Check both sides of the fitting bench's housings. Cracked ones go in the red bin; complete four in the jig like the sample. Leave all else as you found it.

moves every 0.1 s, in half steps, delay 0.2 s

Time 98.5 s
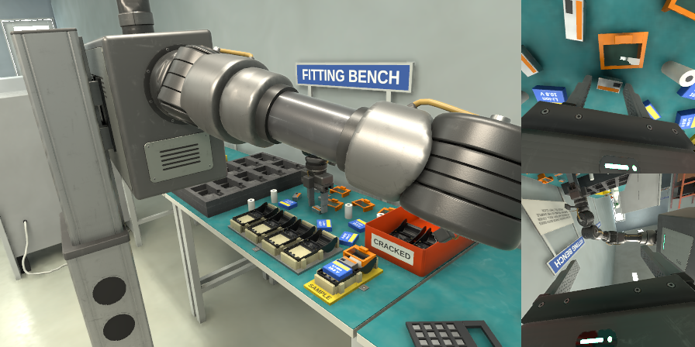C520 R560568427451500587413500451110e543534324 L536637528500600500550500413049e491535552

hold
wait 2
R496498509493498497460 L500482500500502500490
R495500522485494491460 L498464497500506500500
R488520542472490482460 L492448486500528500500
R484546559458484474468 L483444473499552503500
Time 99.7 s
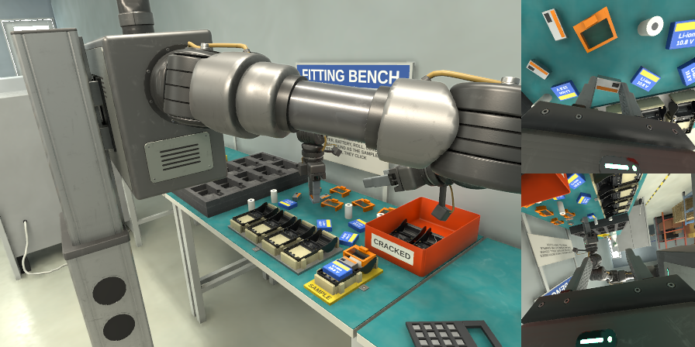C520 R556582443446548569421500438061e559526346 L531623519500600500500500400041e492521552

R490580560456482459500e543478635 L478488460498576501500
R491578562460484457500 L479486459498576501500
R491580562461484456500 L477490458500576500500
R493582561464482456500 L477492458500574500500
R494582560466482455500 L477494458500574500500
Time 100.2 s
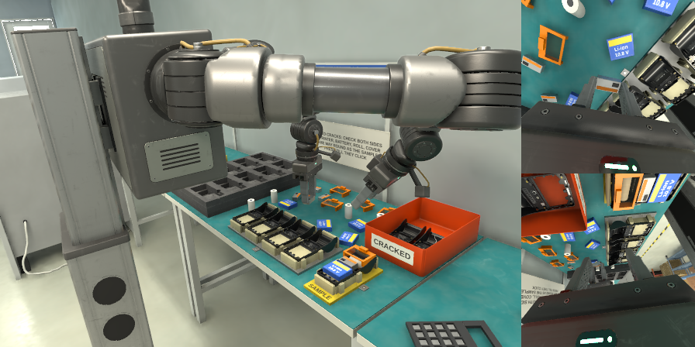C520 R553603460462586534433500426061e570522382 L526619508500600500435500424041e495514547

R495584557468484456500 L478494460498576501500
R495580553473486460500 L478496460498576501500
R495564538481490472500 L477498458500576500500
R496544521490496483500 L476500456500576500500e515484460
R500526507495498491500e487510532 L478500457500574500500e515482460
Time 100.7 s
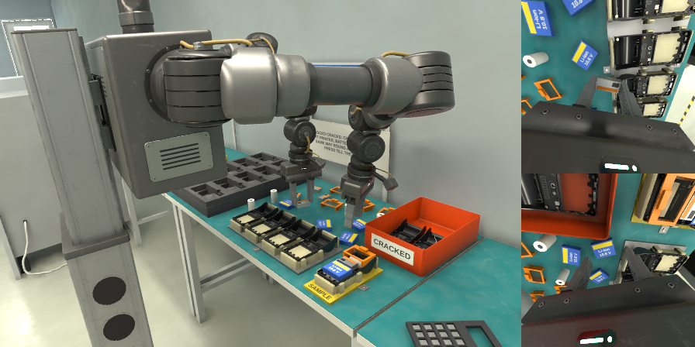C520 R552625475495600504446500416061e564528421 L520618497500600499401499483041e499510540

R499514503e493502516 L478502457500576500500e512498467
R501504502 L477506458500576500500e510514475
L477510458498576501500e509524480
L479514461500572500500e509528480
L482520462500566500500e509530473
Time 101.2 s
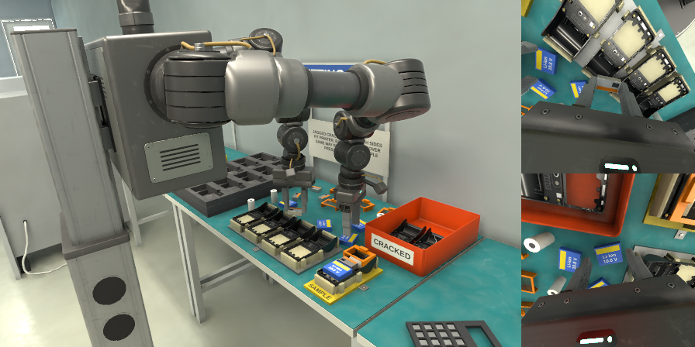C520 R552630476500600500447500415061e562529425 L513619486499600500414500551041e502510531

L486530473500546500500e509524476
L493532488500522500500e506524482
L499524498
L500514500500502500500
hold
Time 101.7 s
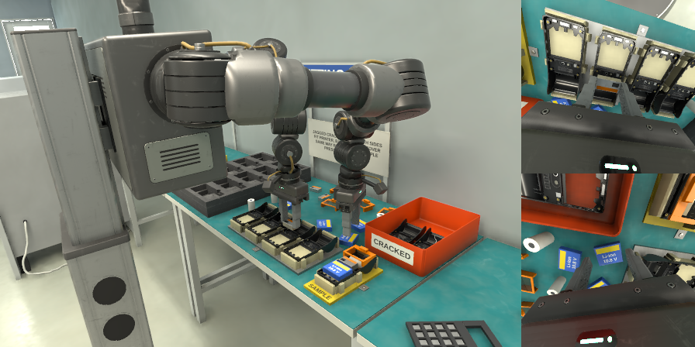C520 R552630476500600500447500415061e562529425 L510625480499600500442499581041e504517526

R499500498
hold
hold
L500500500
L497504499
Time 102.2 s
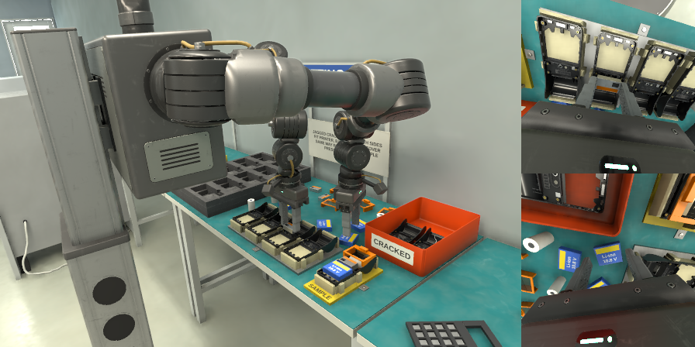C520 R552630476500600500447500415061e562529425 L510627480499600500442500582041e504518526

L497508499e497518507
L499510498e496528512
L500510500e496526509
L498512501
L500510500
L499512498
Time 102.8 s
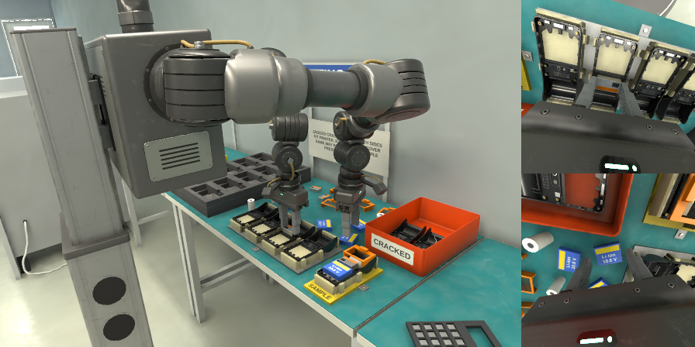C520 R552630476500600500447500415061e562529425 L510629479499600500442500582041e503523528

L499518498
L499522498
L500526500
hold
hold
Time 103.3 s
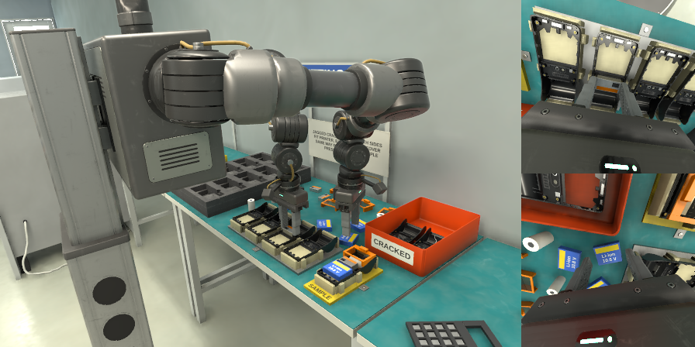C520 R552630476500600500447500415061e562529425 L510630479500600500442499582041e503523527

hold
L500510500500500500510
L500504500500500500508
L500502500
L501502497
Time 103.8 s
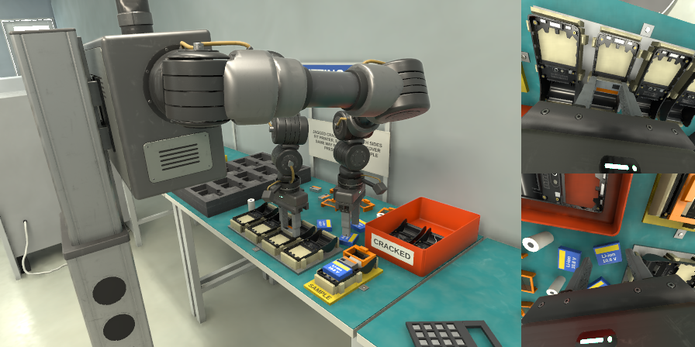C520 R552630476500600500447500415061e562529425 L509630480499600501442499582047e503524528

L499488498
L500476500
L501470502
L500478500
hold
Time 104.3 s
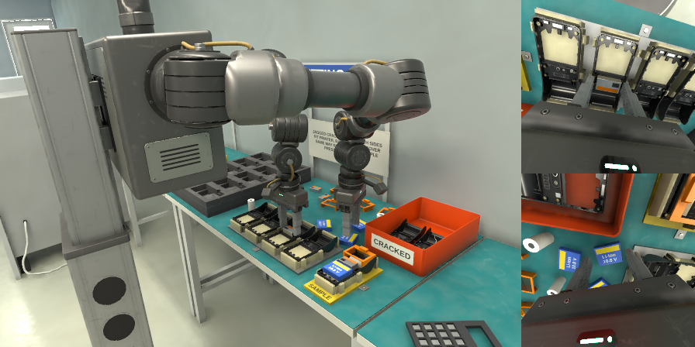C520 R552630476500600500447500415061e562529425 L510627479500600500442500582049e503521528

L500502500
L501504502500500500471
hold
hold
hold
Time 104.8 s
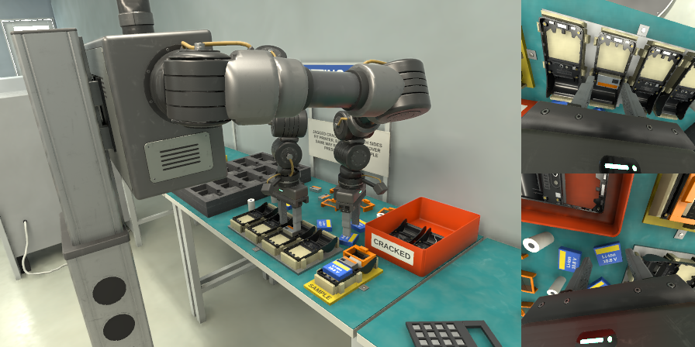C520 R552630476500600500447500415061e562529425 L510626479500600500442500582039e503520528

hold
hold
L499504498
L499508498
L499510498
L500508500
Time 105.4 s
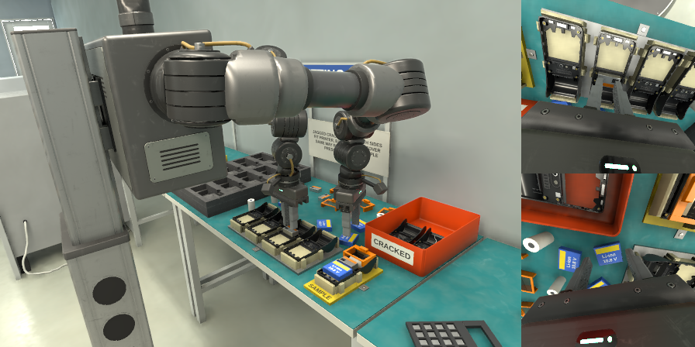C520 R552630476500600500447500415061e562529425 L510626479500600500442500582020e503521528

L500506500
L500504500
L500506500
hold
L500508500
L500510500
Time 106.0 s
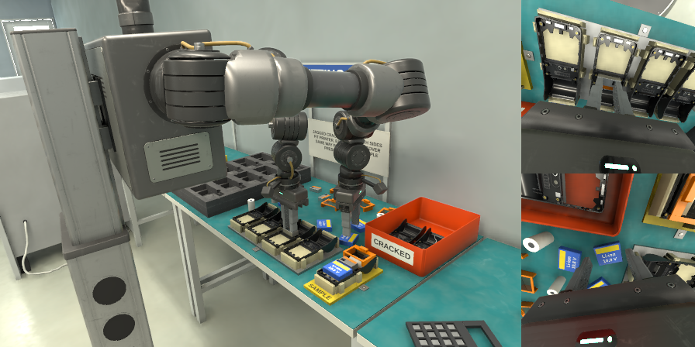C520 R552630476500600500447500415061e562529425 L510628479500600500442500582020e503522528

L500512500
hold
L500514500
L500516500
L501518502
hold
L501520502
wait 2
L500522500
hold
L500524500
L500524500
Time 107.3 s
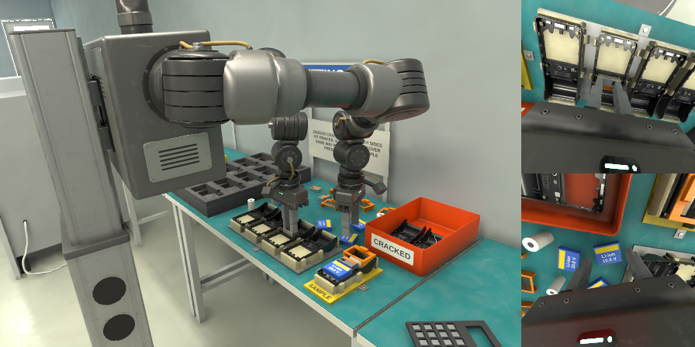C520 R552630476500600500447500415061e562529425 L510628479500600500442500582020e503522528

hold
L500526500
hold
L500528500
L500530500
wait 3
R504514502500502500500
R504526502
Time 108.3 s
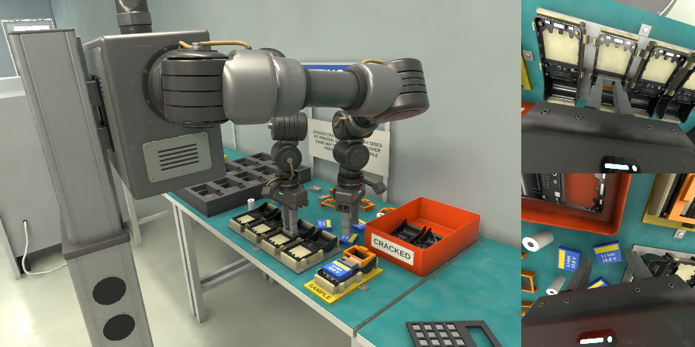C520 R551630476500600500447500415061e562529425 L510628479500600500442500582020e503522528

R504532502
R505530501
R504524500
R503514501500500500483
R501508502
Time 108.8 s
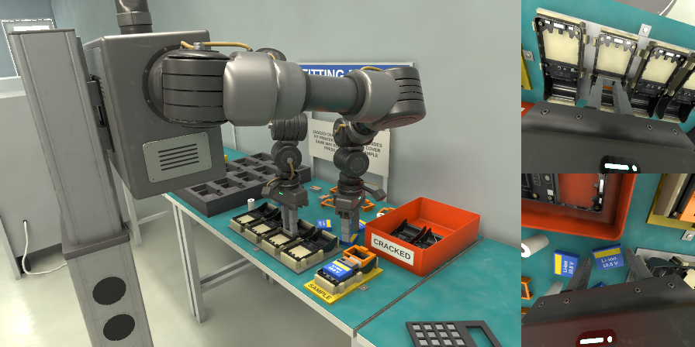C520 R552636476500600500446500416061e561534426 L510628479500600500442500582020e503522528

R503506501
hold
hold
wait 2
R503488501 L500514500
R502468499 L499494503
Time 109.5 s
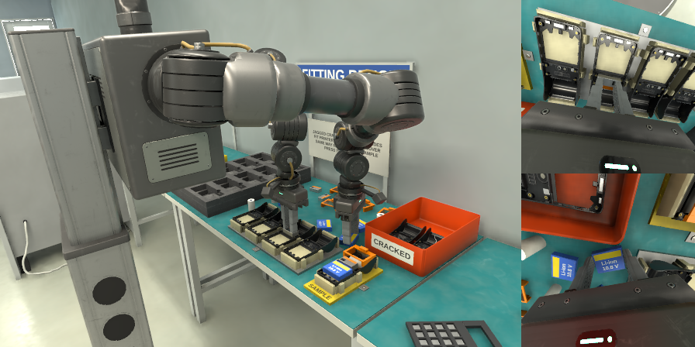C520 R552637476501600500446500416052e561534426 L510628479500600500442500582020e503522528

R498432501501498502500 L492458517
R486406499500490500500 L478422537
R455420499500470500500e504440507 L460420564
R426454498499450498500e493458523 L447438589
R413480499500440500500 L442456604
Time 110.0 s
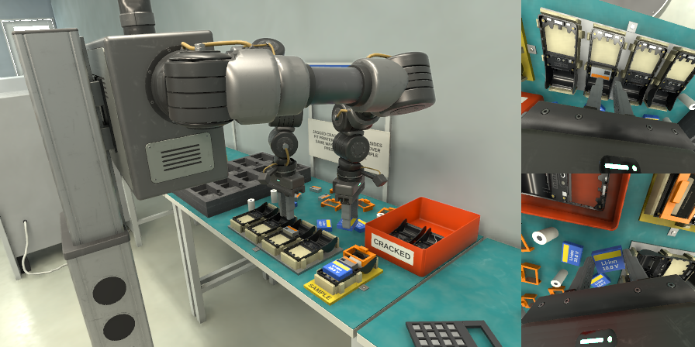C520 R548620476500600501455501411052e563523424 L506616487500600500442500582020e500511537

R413490499498436501500 L441468606500500500500
R409498497498436501500 L440478605
R410500499500436500500 L444480595
R410504499500436500500 L455488572
R412508498500438500500 L473494547e458490539
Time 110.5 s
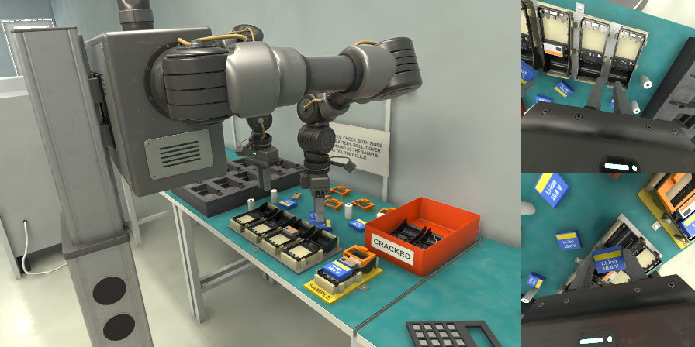C520 R525617476501600500510500401052e558520434 L491607514501600500442501582020e483503563

R416516497500442500500e463510555 L489498523e481492514
R425524497500446500500e465518550 L495500510
R450530498500464500500e473526533
R476534498501484502500e487528513 L498502501
R494524501
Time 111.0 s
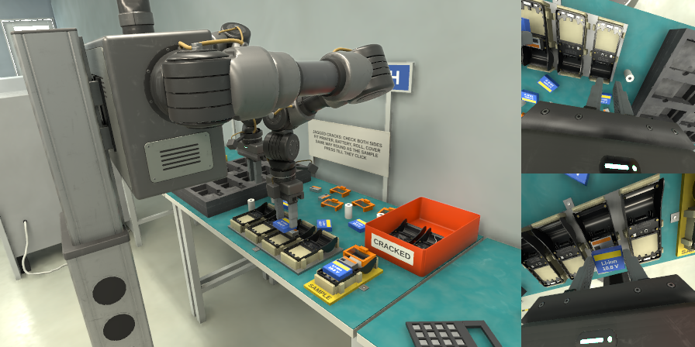C520 R505622475501600500556500417052e550524447 L486606521500600500442500582020e477501570

R499514498
R500504500500500500500
hold
hold
R500500500
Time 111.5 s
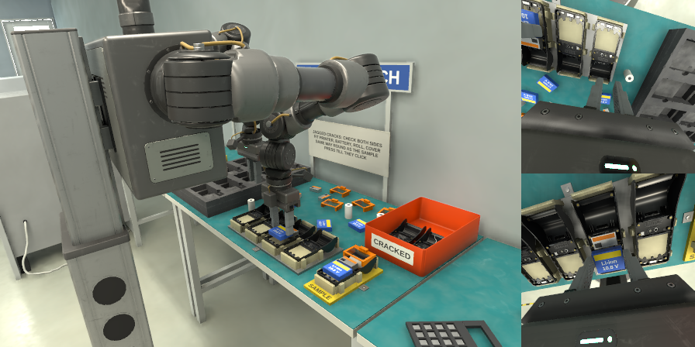C520 R504626475500600501558501418052e549527447 L487606521500600500442500582020e477501569

hold
R499504498
R499508498 L500500500
R499510498
R500510500
R500510500
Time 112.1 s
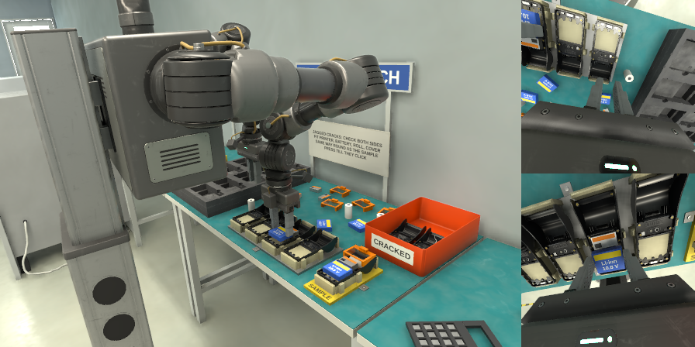C520 R504627475500600501558501418052e549528447 L487606521500600500442500582020e477501569

R500510500
R499512498
R499514498
R500516500
R500516500
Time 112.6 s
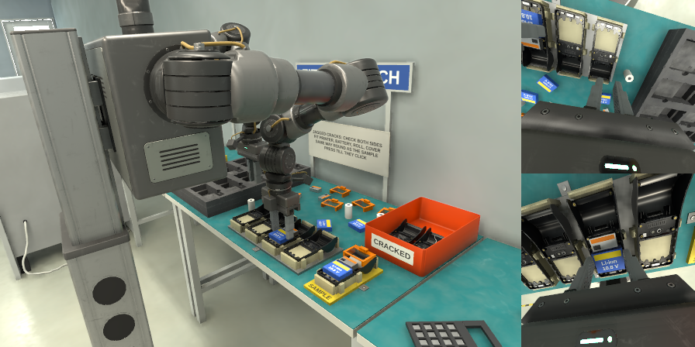C520 R504629475500600501558501418052e549530447 L487606521500600500442500582020e477501569

R500520500
R500522500
R500522500
hold
hold
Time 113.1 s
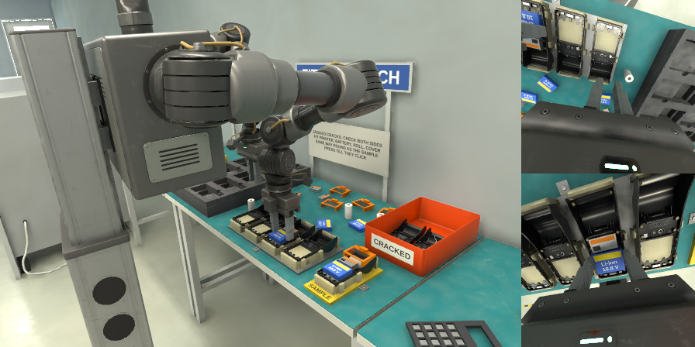C520 R504630475501600501558500418052e549530447 L486606520500600500442500582020e477501569

R500512500498500501510 L505502504500490500521
R499506498498500501507 L510504508500476500500
R499504498 L515510517500458500500
R500504500500500500500 L520514521500442500500
L522514524500432500500
R500496500 L523516526500428500500e490512511
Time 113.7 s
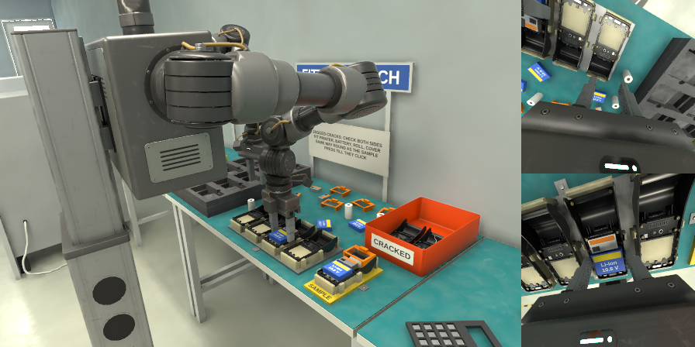C520 R504630475500600500558500418059e549531447 L489608524500600500422500562041e475503571

R500482500 L523518526500426500500e492510510
R508466505502498496500 L525518525500426500500
R539464525513490483500 L525516525500426500500
R571474548524480471500 L523516526500428500500
R592486563532474464500 L524516528502428499500
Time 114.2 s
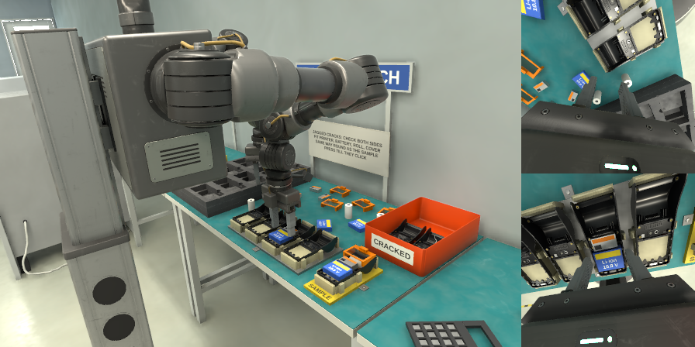C520 R507625477506600504560500420059e549525448 L496612530500600500400500499041e473507574

R600494568537474461484e511488487 L526516527502426499500
R599498571540474462500 L525516525500426500500
R596500568541474463500 L524516523500428500500
R586502560538476470500e542538427 L522516521502436499500e495514503
R577502554535478474500e547544415 L519514519502442499500e496512500
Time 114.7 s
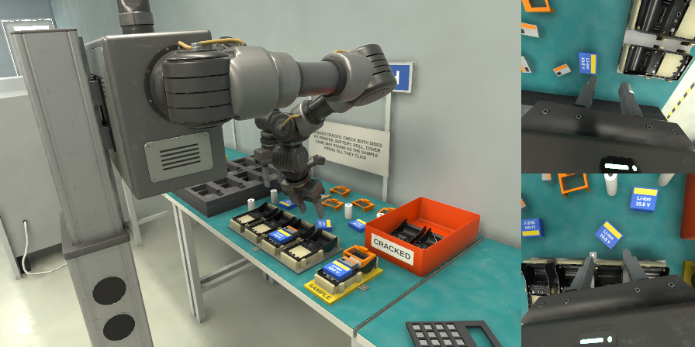C520 R532623495532586540578500437043e553524442 L502616537499600500422500437041e471512576

R571502548535480476500e538548416 L518512517500446500500e499512503
R566500546534480479500e528544427 L518512517500446500500
R566500546535482481500e516548441 L517512520499446498500
R557498540532484483500e506552456 L518514522499440498500
R545498531525486487500e501548467 L522516524502434499500
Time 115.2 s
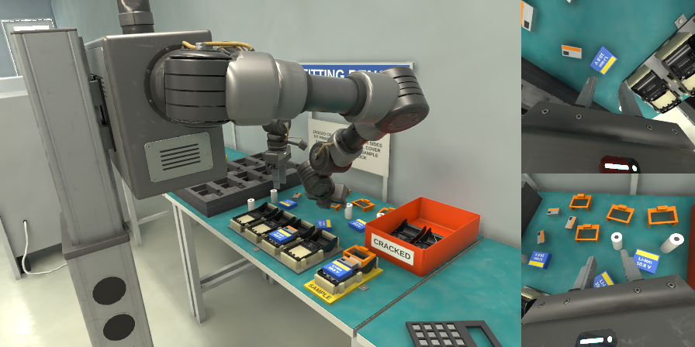C520 R551624508538563568588500452043e561536424 L507620542500600500464500407041e471516577

R527498521518490491500e498540473 L525516525502430499500
R513500511511494495500e497528480 L525516525500426500500
R504500502e498518489 L523516526500426500500
L523516526500426500500
R500500500 L525516525500426500500
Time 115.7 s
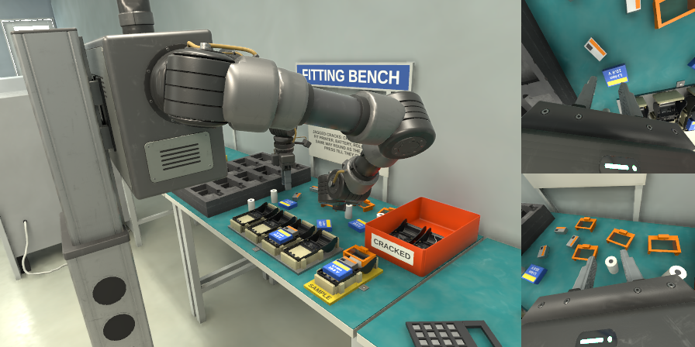C520 R558623513536550579591499459043e561544418 L513624549500600500528500404041e470522577

L525516525500426500500
L525516525502430499500
L522516524502432499500
L517514520500444500500
L513508513500460500500
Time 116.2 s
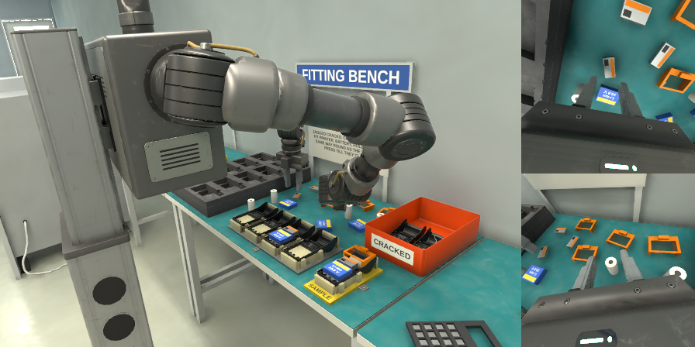C520 R558623513536550579591500459043e561544418 L520629555500600500581500441041e471529575

L507504507500478500500
L504502502502490499500
hold
L502500499500500500500
hold
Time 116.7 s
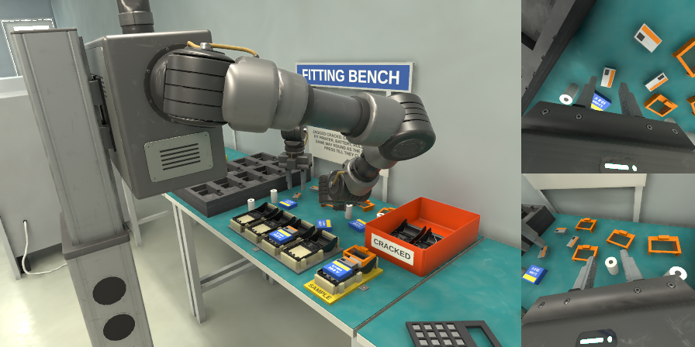C520 R558623513536550579591500459043e561544418 L521630557500600500591500459041e471531574

hold
L498500501
L498510501
L497522502
L498530501
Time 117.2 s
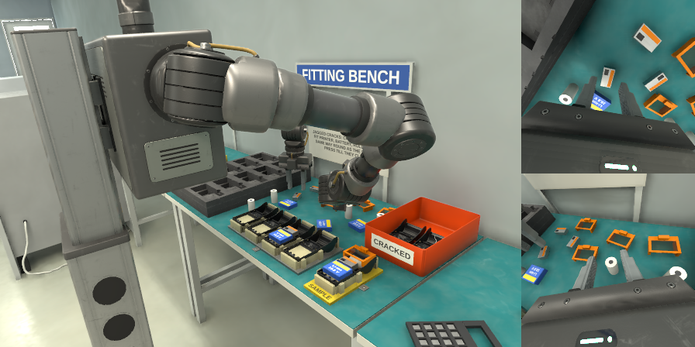C520 R558623513536550579591500459043e561544418 L521631558500600500591500459041e471531574

L500530500
L500522500
L500512500502500499474
L499506498
hold
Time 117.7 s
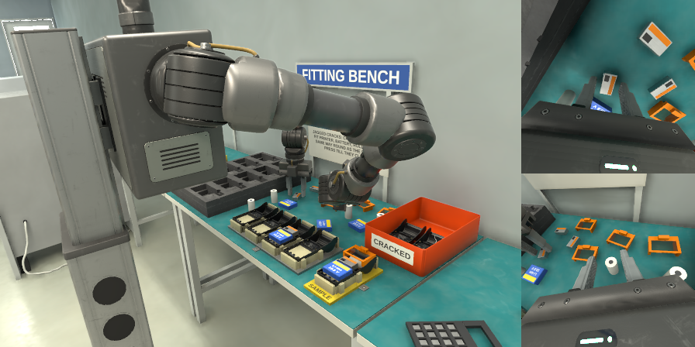C520 R558623513536550579591500459043e561544418 L521637558500600500591500459041e472535573

L500502500
hold
hold
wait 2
L498482501500498500490
L495460496500496500500
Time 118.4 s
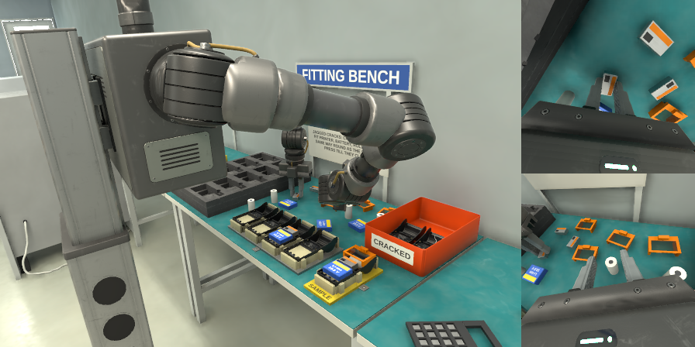C520 R558623513536550579591500459043e561545418 L521637558500600501591500459022e472536573

L479436473498482501500e485458521
L459424448498466501500
L441434431500452500500
L434452419500444500500e487478513
L429470414498442501500e504476500
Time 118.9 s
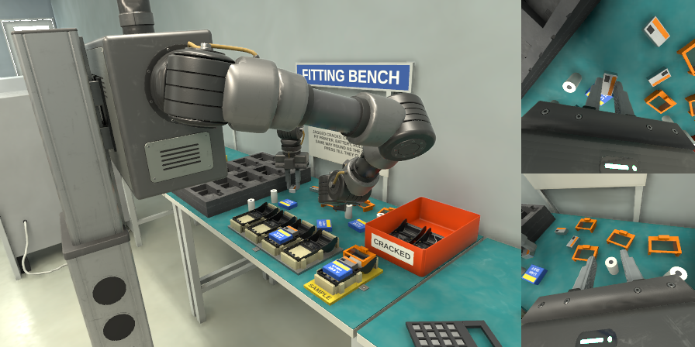C520 R558623513536550579591500459043e561545418 L515624551500600500597500475021e467528578

L429480410499440503500e518470491
L426492409499438503500e528486481
L427500411499438503500e540490469
L428514413498442501500e542506465
L436524422498448501500e540528459
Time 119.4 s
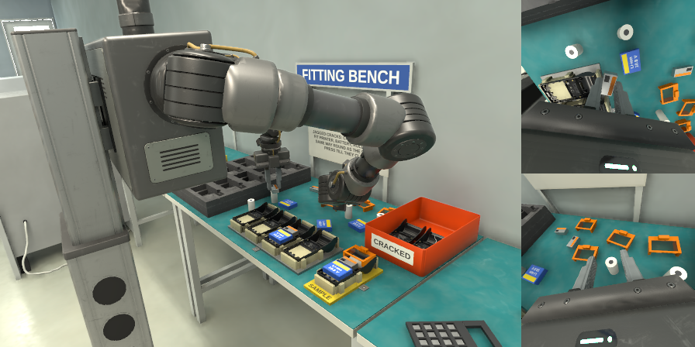C520 R558623513536550579591500458043e561545418 L497618528500600501596499529021e472523575

L456534447498464501500e527540467
L480538475500482500500e512540481
L495528491500494500500
L499516498
hold
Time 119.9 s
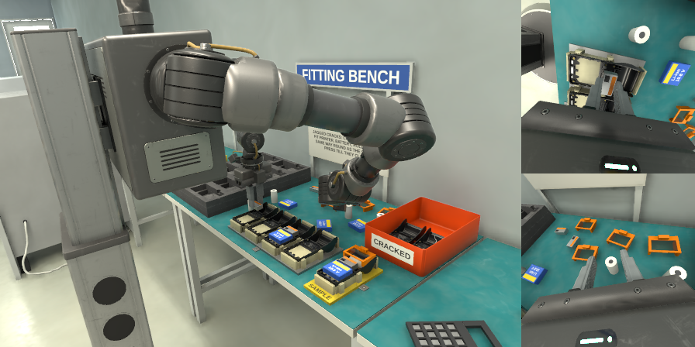C520 R558623513536550579591500459043e561544418 L486625514500600500582500558021e478531568

hold
hold
L501502502
L500506500
L500508500
L500508500
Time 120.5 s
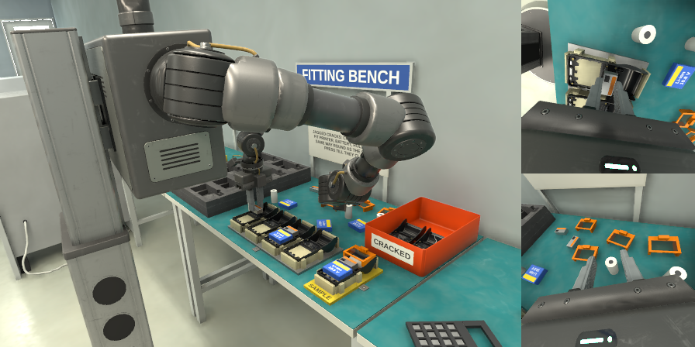C520 R558623513536550579591500459043e561544418 L486627514500600500581500558021e478532568

L498508501
L498508501
L500508500
L500508500
L500500500
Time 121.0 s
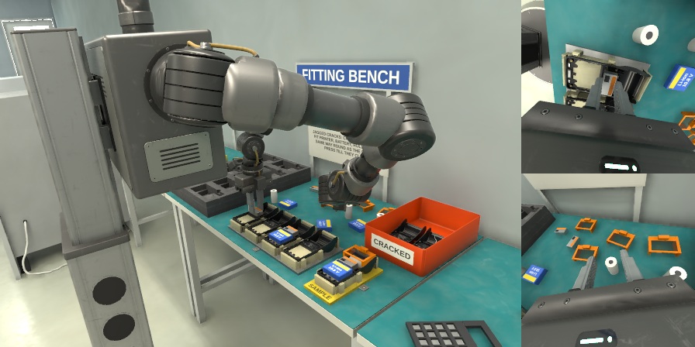C520 R558623513536550579591500459043e561544418 L485629514500600500581500558021e478534568

hold
hold
hold
hold
hold
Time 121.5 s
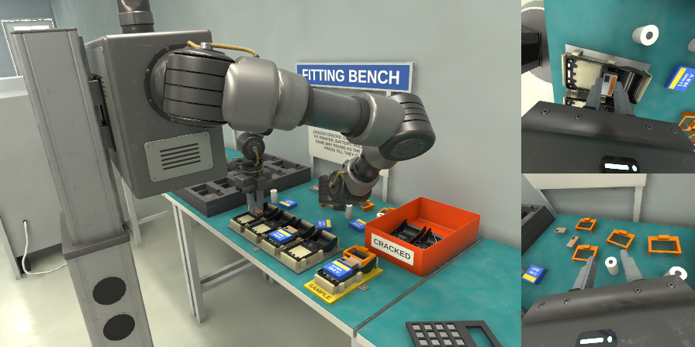C520 R558623513536550579591500459043e561545418 L485629514500600500581500558021e477534568

L499500498500500500510
L499500498500500500508
hold
L500500500
L500496500
L500488500
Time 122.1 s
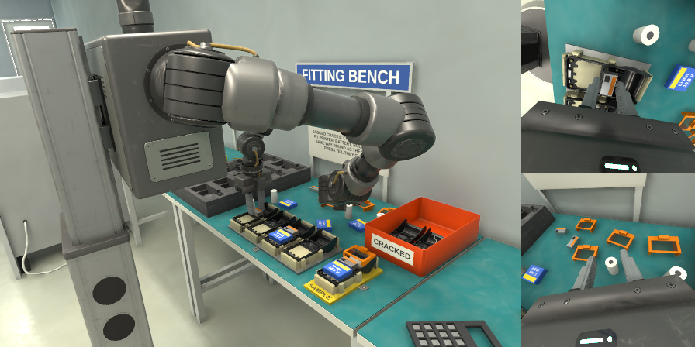C520 R558623513536550579591500459043e561544418 L485629514500600500581500558029e478534568

L500482500
L500484500
hold
L502496499
hold
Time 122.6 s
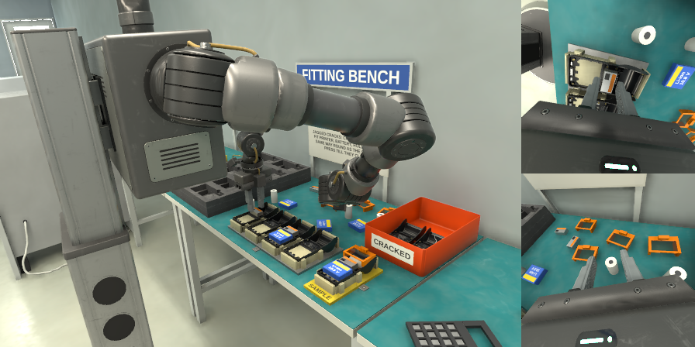C520 R558623513536550579591500459043e561544418 L485626514500600500581500558029e478531568

hold
L499500498500500500479
hold
hold
hold
hold
